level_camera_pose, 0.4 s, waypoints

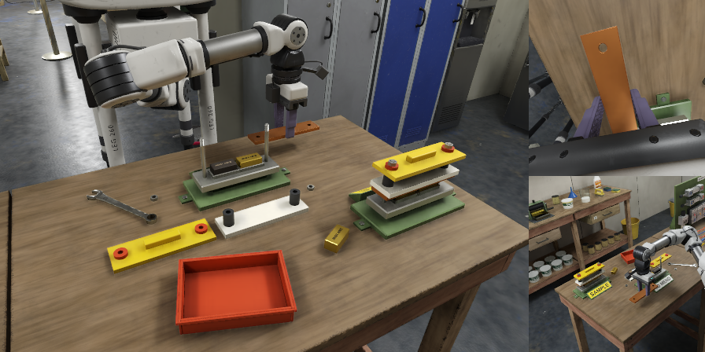R 54 420 856, 0 100 -1, 47 -1 -88, 41. Base. Camera 1343, 1 55 84, 100 -1 0
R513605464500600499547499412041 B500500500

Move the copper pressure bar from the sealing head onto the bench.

R515617466501600499547499412033
